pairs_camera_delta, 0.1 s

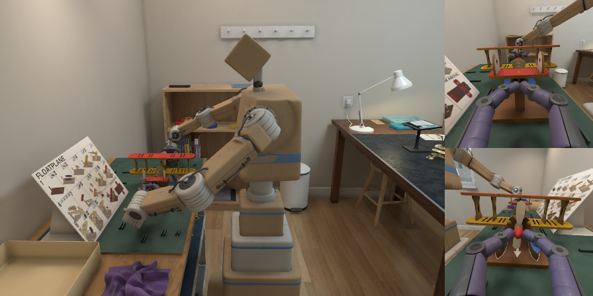R -271 52 1651, 0 30 -95, -100 0 0, 12, tips 0 -15 146, 0 13 146. L -279 151 1335, 3 -31 95, 100 0 -3, 0, tips 0 9 145, 0 -5 146. Base. Camera 667, -1 -95 -31

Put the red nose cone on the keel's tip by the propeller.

R: position x=+0 y=+1 z=-2 rotation rx=-0.1 ry=-0.1 rz=-0.1 grip=-12 thumb thumb_x=+0 thumb_y=+5 thumb_z=-1 index index_x=+0 index_y=-7 index_z=-2 | L: position x=+0 y=+0 z=+0 rotation rx=-0.1 ry=+0.0 rz=+0.0 grip=+1 thumb thumb_x=+0 thumb_y=-2 thumb_z=-1 index index_x=+0 index_y=+4 index_z=-2
